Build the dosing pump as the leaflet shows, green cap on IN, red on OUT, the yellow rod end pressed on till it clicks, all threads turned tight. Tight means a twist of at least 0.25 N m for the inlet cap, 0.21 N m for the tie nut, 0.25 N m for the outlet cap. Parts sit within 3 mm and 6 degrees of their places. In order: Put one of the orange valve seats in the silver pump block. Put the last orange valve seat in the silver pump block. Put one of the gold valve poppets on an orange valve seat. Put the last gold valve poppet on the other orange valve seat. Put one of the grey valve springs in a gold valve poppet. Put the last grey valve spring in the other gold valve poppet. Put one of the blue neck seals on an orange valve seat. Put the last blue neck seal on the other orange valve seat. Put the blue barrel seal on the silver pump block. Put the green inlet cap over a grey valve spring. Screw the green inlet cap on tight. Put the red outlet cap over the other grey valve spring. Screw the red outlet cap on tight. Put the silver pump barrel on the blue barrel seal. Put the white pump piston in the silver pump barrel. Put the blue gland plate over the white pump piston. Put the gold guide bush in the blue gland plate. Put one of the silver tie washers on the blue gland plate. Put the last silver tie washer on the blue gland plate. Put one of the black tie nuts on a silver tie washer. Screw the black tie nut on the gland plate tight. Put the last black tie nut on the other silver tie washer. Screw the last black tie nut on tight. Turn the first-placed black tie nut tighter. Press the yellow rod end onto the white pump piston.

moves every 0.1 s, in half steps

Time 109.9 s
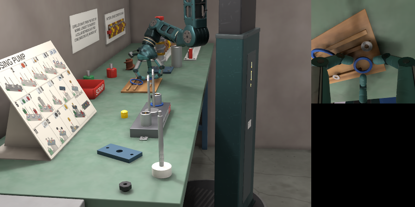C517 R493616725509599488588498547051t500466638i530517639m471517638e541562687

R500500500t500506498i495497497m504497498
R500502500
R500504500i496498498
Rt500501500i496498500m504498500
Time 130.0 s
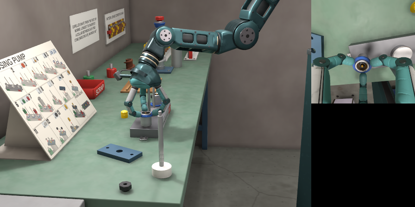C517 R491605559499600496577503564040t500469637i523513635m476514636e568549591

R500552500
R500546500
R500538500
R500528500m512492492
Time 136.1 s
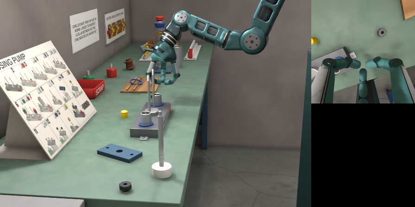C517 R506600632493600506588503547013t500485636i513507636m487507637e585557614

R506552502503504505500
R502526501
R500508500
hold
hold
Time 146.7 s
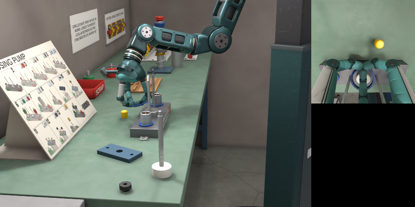C517 R481606587501600499565500576002t500491636i508505636m491505637e555557620

R543506493i494499496m508495493
R523504497i494499496m508495493
R507502499i494499496m508495493
Ri494499496m508495493
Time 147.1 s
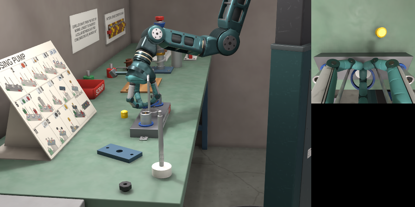C517 R487607586501600499565500576002t500491636i508505636m491505636e560559621

Ri494499496m508495493
Ri494500496m508495493
R500502500i494500496m508495493
R501504502i494500497m508494494
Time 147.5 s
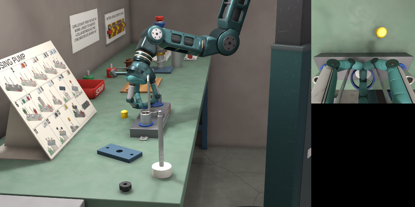C517 R487607586501600499565500576002t500491636i508505636m491505636e560558621

R501506502i494500497
R501508502i494500497
R500506500i494500496m508494493
Ri494500496
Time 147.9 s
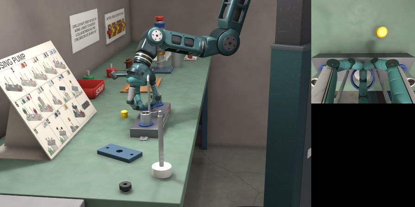C517 R487608587501600499565500576002t500491636i508505636m491505636e560559621

Ri494500497
Ri494500497m508494493
Ri495500497m508494493
Ri494500497m508494493
Rt500501500i497500499m504497497
Rt500500501i499500500m501500500
Rt500499500i501501500m499500500
Rt500498500i502501500m499501500
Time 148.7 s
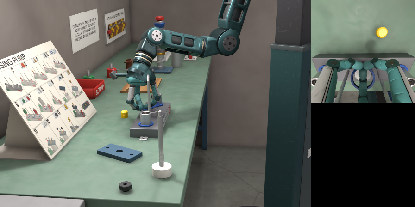C517 R487608586501600499565500576003t500491636i508505636m490506637e560559621

Rt500497499i502501499m498501499
Rt500497500i503502500m497502500
Rt500497500m498501500
Ri503501500
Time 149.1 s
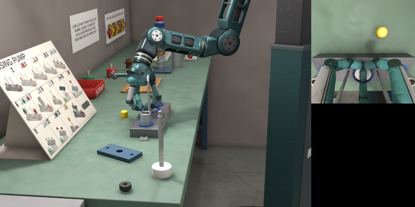C517 R487608586501600499565500576010t500487636i511507636m488507637e560559621

Rt500498500
Ri501501500
R498492501
R494478502
R490468500501500504500
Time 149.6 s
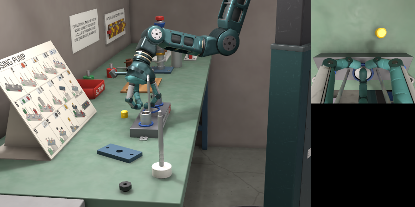C517 R487606587501600499564500576012t500485636i513507636m488507637e559558621

R488468502502500512500
R487472503503500516500
R484474503502500519500
R486476501504500517500
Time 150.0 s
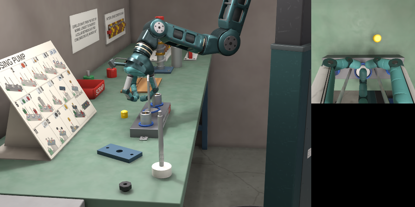C517 R483600587490599501564506576012t500485636i513507636m488507637e561559621

R488482502504500515500
R491490502503500510500
R496496501
hold
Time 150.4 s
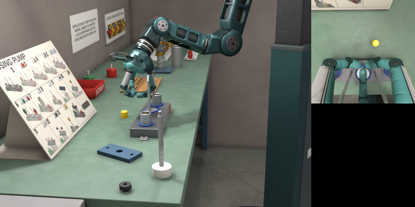C517 R481597588482598503564509577012t500485636i513507636m488507637e562559621

hold
Rt500497503i503501503m497502502
Rt500484512i515509513m485509512
Rt500463518i537521519m463521518
Rt500441514i547527514m453527514
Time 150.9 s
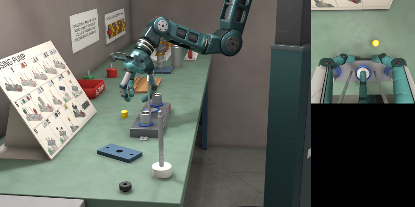C517 R481597588483598503564509577065t500459652i536521653m464521653e562559621

Rt500450504i542524504m457525504
Rt500468498i529517498m471517498
Rt500487497i515509497
hold
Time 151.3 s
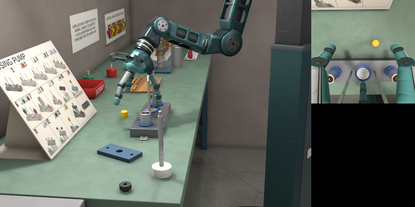C517 R481597588483598503564509577148t500417653i572542653m427542653e562559621

Rm499501499
hold
R502506499
R502518496
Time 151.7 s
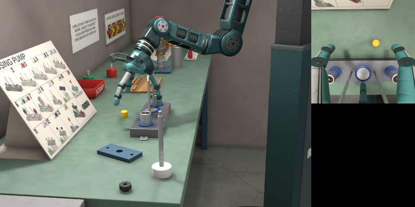C517 R481598587483598503564509577148t500416652i573542653m427542652e562559621

R501528494
R496530498
R494532502
R493532504
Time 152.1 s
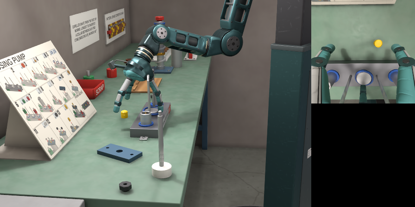C517 R481604587484599503564508576148t500416652i573542653m422545650e562559621

R493526504m504498503
Rm507496504
R497504503m510494505
R500484500m514492507
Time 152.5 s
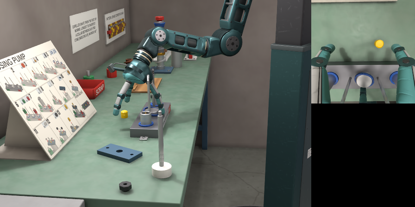C517 R481605587485599503564508576148t500416652i573542653m419547649e562559621

R501472502m515491507
R497468503m514492506
R483474504m512493505
R462488508
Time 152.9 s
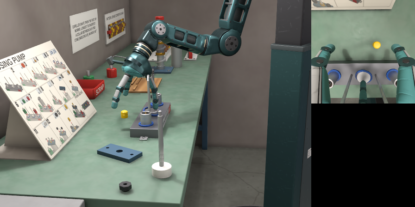C517 R479600587483598503564509577147t500416652i573542653m434538655e561559621

R449496511m496502499
R445500512m493504497
R454506510m493504497
R474516506
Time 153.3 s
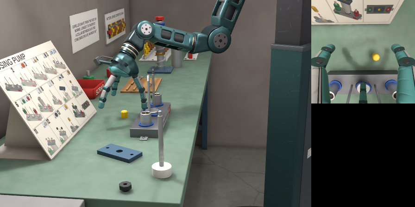C517 R468600589483599503564509577148t500416652i573542653m426543652e552556620

R490524503
R497528503
R503530500
R504530499m505497502
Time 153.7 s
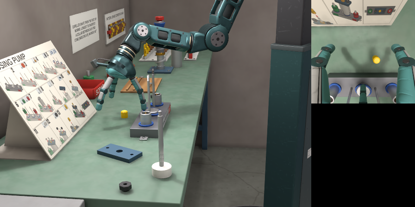C517 R467602590485599502564508576148t500416652i573542653m423545650e549555620

Rm506496503
Rm507496504
Rm509495504
R507516499m509495505
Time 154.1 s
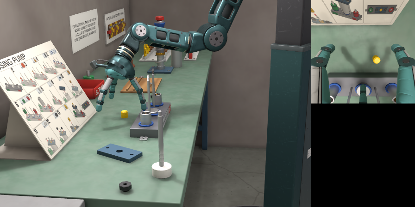C517 R467602590487599502564507577148t500416652i573542653m423544651e548554620

R507502499m510494505
R508490504
R509486511m509495503
R513490515501500507500
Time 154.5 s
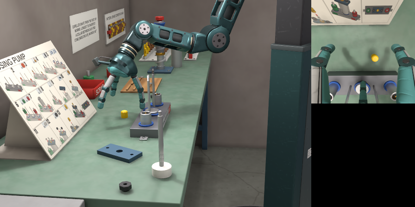C517 R468600591484599503564508577148t500416652i573542653m433539655e551556620

R511500517m499501499
R509510514m494503498
R504516507m494504498
R501524502m492504497
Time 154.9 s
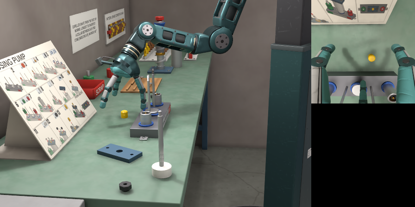C517 R469602594482598503564510577147t500416652i573542653m434538655e554557622

R503528500m491505497
R504524499m489506496
R504514499m490506496
R507506499m490506495
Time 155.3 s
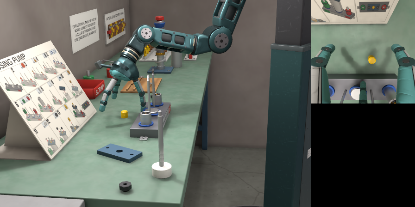C517 R469604594483598503564509577148t500416652i573542653m431540654e554556622

R509490498m489506495
R513476494m488507494
R522472489m488507494
R537480482m487507494
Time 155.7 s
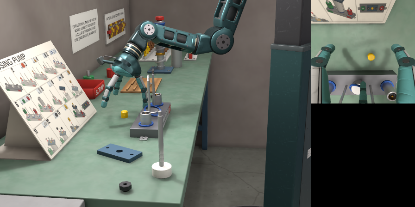C517 R471600593482598503563510577148t500416652i573542653m427542653e555557622

R555490476m487508493
R553500477m501500500
R539508484m506496503
R519516492m507496504
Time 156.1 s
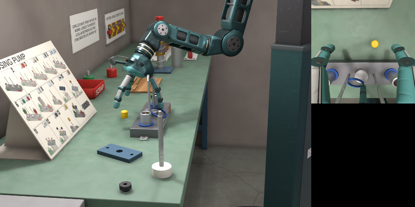C517 R481601589482598503563509577148t500416652i573542653m423544650e563559622

R505524496m505497503
R496528498m505497502
R490530500m507496503
R490520500
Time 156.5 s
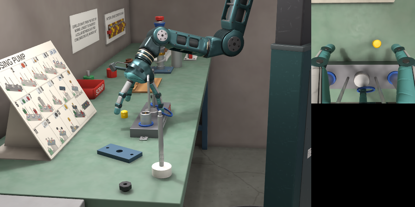C517 R481605589483599503564509577148t500416652i573542653m421545649e564560622

R493514501m508496504
Rm510494505
R497510500m511494505
Rm513493506
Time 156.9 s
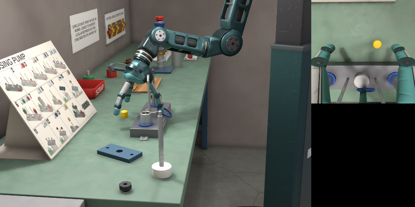C517 R481606589485599502564508577148t500416652i573542653m421546649e562559622

R498504501m514492506
R498496501m515491507
R498488501m515491507
R497482500m515491506
